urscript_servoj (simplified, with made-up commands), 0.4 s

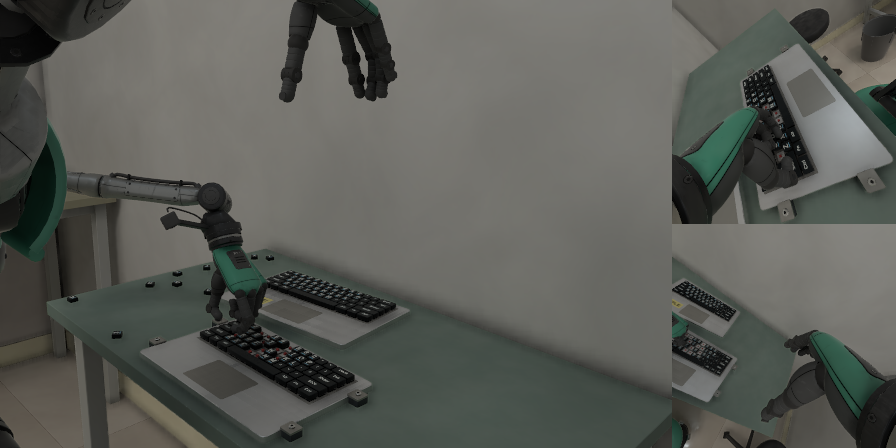R joints 10 123 29 115 113 -72 39, 419 -265 454, 0 0 -100, 100 0 0, 96, tips 15 -12 123, 21 106 124, 4 106 125, -13 107 122, -28 104 102. L joints 70 31 -77 80 94 -67 -42, 484 46 35, -14 13 -98, -5 99 14, 19, tips 16 -23 106, 17 -71 108, 6 -44 74, -10 -41 66, -22 -39 60. Torso joints 268. Base. Camera -89 -810 500, 67 69 -26, 72 -69 2
right: servoj([0.1812, 2.1521, 0.5120, 2.0069, 1.9741, -1.2595, 0.6765])
right: rq_move(0)
right: set_thumb([0.015, -0.012, 0.123])
right: set_index([0.021, 0.106, 0.124])
right: set_middle([0.004, 0.106, 0.125])
right: set_ring([-0.013, 0.107, 0.122])
right: set_little([-0.028, 0.104, 0.102])
left: servoj([1.2175, 0.5445, -1.3478, 1.4013, 1.6356, -1.1776, -0.7414])
left: rq_move(203)
left: set_thumb([0.016, -0.023, 0.106])
left: set_index([0.017, -0.071, 0.108])
left: set_middle([0.006, -0.044, 0.074])
left: set_ring([-0.010, -0.041, 0.066])
left: set_little([-0.022, -0.039, 0.060])
set_torso([0.268])
set_base([0.000, 0.000, 0.0000])

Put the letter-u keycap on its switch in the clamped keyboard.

right: servoj([0.1828, 2.1489, 0.5096, 2.0088, 1.9720, -1.2595, 0.6764])
left: servoj([1.1362, 0.9936, -1.3330, 1.8111, 1.5160, -0.9336, -0.3537])
left: rq_move(207)
left: set_thumb([0.016, -0.022, 0.107])
left: set_index([0.017, -0.069, 0.107])
left: set_ring([-0.010, -0.041, 0.065])
left: set_little([-0.021, -0.039, 0.059])
set_base([0.000, 0.000, -0.0004])
